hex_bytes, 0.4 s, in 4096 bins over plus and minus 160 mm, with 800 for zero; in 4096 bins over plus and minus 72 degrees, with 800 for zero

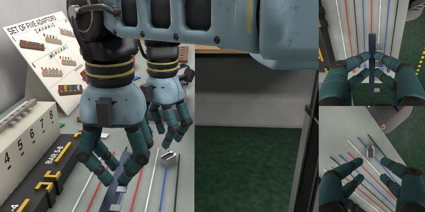R 2 310 583, 0 100 1, 71 1 -71, 31, tips 19 -24 131, 19 24 131, -19 24 131, -19 -24 131. L -64 257 379, 0 100 0, 99 0 -10, 5, tips 19 11 130, 19 -10 130, -19 -10 130, -19 11 130. Base. Camera 392, -1 39 92, 100 2 0

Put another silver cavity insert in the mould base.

801801846800800800B84800800800800800800800800800800800800800800800800800800FFF800800800800800800800800800800800800800800800
